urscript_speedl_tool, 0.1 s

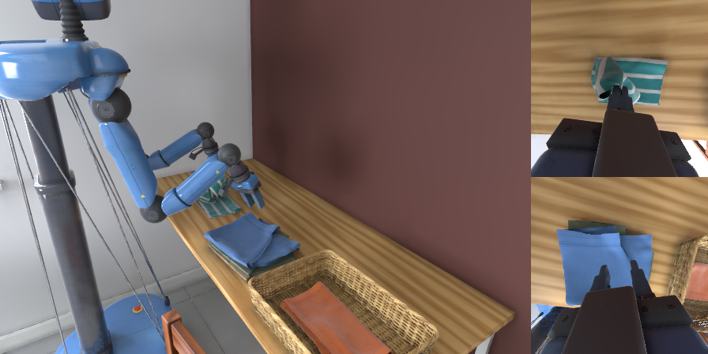R -36 603 1166, 37 91 21, 78 -18 -60, 39. L -223 650 1559, 16 97 19, 31 13 -94, 3. Base. Camera 805, 0 39 92, 100 0 0

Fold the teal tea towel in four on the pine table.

speedl(in_tool([0.000, 0.000, 0.000, 0.00, 0.00, 0.00]), a=5) # right
rq_move(150) # right
speedl(in_tool([0.045, 0.052, 0.036, 0.20, 0.00, 0.40]), a=5) # left
rq_move(255) # left
set_base([0.000, 0.000, 0.00])
